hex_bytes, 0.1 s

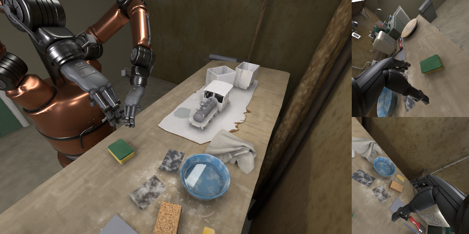R -163 228 309, 0 100 0, 83 0 -56, 81, tips 13 -10 103, 18 89 104, 3 90 105, -11 90 102. L -159 392 489, 0 100 0, 28 0 96, 81, tips 13 10 103, 18 -89 104, 3 -89 105, -11 -90 102. Camera 539, 0 63 78, 100 0 0

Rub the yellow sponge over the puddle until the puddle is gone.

80080080080080080000080080080080080080080080080080080080084F77685C8008018E0000800800800800800800800800800800800800
